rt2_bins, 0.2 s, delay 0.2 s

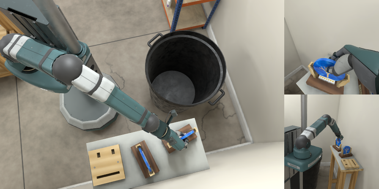R 101 772 1026, -40 35 -84, 65 76 1, 7, tips 15 34 124, 24 56 126, 7 57 125. Base. Camera 223 621 1994, -24 -11 -97, -39 92 -1

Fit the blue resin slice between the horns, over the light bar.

0 128 127 127 128 128 128 255 128 128 128 128 128 128 128 128 128 128 128 128
